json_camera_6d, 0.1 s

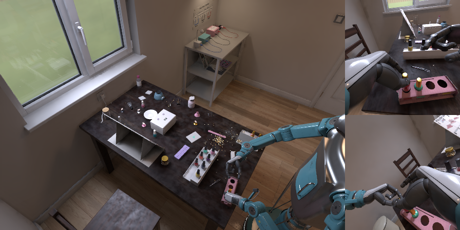R 367 367 1244, -6 84 -54, -100 -3 6, 25, tips 15 19 124, 15 75 125, 6 44 74. L 339 471 1238, 11 18 98, 98 16 -14, 3, tips 16 -35 124, 16 -61 125, 7 -45 63. Base. Camera 2058, 0 -71 -71
{"right": {"position": [0.367, 0.367, 1.244], "rotation": [-0.032, -0.547, -0.837, -0.998, -0.029, 0.057], "gripper": 0.025, "thumb": [0.015, 0.019, 0.124], "index": [0.015, 0.075, 0.125], "middle": [0.006, 0.044, 0.074]}, "left": {"position": [0.339, 0.471, 1.238], "rotation": [0.180, -0.971, 0.159, 0.977, 0.158, -0.143], "gripper": 0.003, "thumb": [0.016, -0.035, 0.124], "index": [0.016, -0.061, 0.125], "middle": [0.007, -0.045, 0.063]}, "base": [0.000, 0.000, 0.000]}

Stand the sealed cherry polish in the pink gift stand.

{"right": {"position": [0.367, 0.367, 1.244], "rotation": [-0.032, -0.547, -0.837, -0.998, -0.029, 0.057], "gripper": 0.025, "thumb": [0.015, 0.018, 0.124], "index": [0.015, 0.075, 0.125], "middle": [0.006, 0.044, 0.074]}, "left": {"position": [0.339, 0.479, 1.247], "rotation": [0.180, -0.971, 0.159, 0.977, 0.158, -0.142], "gripper": 0.000, "thumb": [0.017, -0.047, 0.120], "index": [0.018, -0.050, 0.121], "middle": [0.007, -0.045, 0.063]}, "base": [0.000, 0.000, 0.000]}
